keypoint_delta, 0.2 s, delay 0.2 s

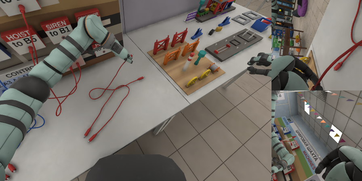R 307 240 229, -67 50 54, -61 -79 -3, 7, tips 15 26 91, 15 53 92, 5 36 62. L -37 402 417, 32 87 38, -78 1 62, 0, tips 15 -32 90, 16 -46 91, 6 -38 53. Base. Head 0 46. Camera 501, 0 85 52, 100 0 0

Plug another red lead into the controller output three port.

R500500500502503499497496499t500500500i500500500m500500501 L486405485495501502499498508t501493497i501507497m500500500 B500500500 E500500
